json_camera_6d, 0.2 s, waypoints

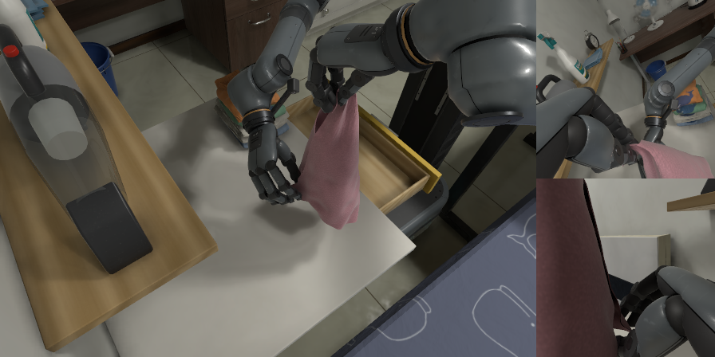R 53 19 723, 60 74 29, -37 59 -72, 21, tips 17 28 123, 25 65 125, 6 66 124, -14 66 121. L 97 -119 514, -4 47 88, 82 52 -24, 0, tips 15 -40 124, 24 -52 125, 6 -50 126, -13 -47 121. Base. Camera 1496, 0 -57 -82
{"right": {"position": [0.053, 0.019, 0.723], "rotation": [0.705, -0.326, -0.629, -0.370, 0.587, -0.720], "gripper": 0.021, "thumb": [0.017, 0.028, 0.123], "index": [0.025, 0.065, 0.125], "middle": [0.006, 0.066, 0.124], "ring": [-0.014, 0.066, 0.121]}, "left": {"position": [0.097, -0.119, 0.514], "rotation": [0.568, -0.717, 0.404, 0.822, 0.517, -0.238], "gripper": 0.000, "thumb": [0.015, -0.040, 0.124], "index": [0.024, -0.052, 0.125], "middle": [0.006, -0.050, 0.126], "ring": [-0.013, -0.047, 0.121]}, "base": [0.000, 0.000, 0.000]}

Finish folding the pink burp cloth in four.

{"right": {"position": [0.053, 0.020, 0.721], "rotation": [0.704, -0.325, -0.632, -0.372, 0.589, -0.717], "gripper": 0.008, "thumb": [0.017, 0.034, 0.123], "index": [0.025, 0.057, 0.125], "middle": [0.006, 0.059, 0.124], "ring": [-0.014, 0.057, 0.121]}, "left": {"position": [0.097, -0.118, 0.513], "rotation": [0.563, -0.725, 0.397, 0.826, 0.512, -0.236], "gripper": 0.000, "thumb": [0.019, -0.066, 0.114], "index": [0.023, -0.036, 0.119], "middle": [0.006, -0.043, 0.122], "ring": [-0.012, -0.047, 0.121]}, "base": [0.000, 0.000, 0.000]}
